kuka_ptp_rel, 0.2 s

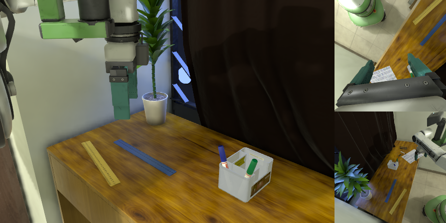R joints -127 99 77 125 -104 -96 2, 461 291 355, -2 0 -100, 2 100 0, 94. Torso joints 455. Camera 556 -260 579, -2 91 -41, 100 2 -2

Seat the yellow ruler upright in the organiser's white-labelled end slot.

PTP_REL {A1 -2.24, A2 -1.40, A3 2.66, A4 -3.27, A5 3.91, A6 -2.18, A7 10.48}
GRIP(54.0)
SET_torso({t1 1.6})
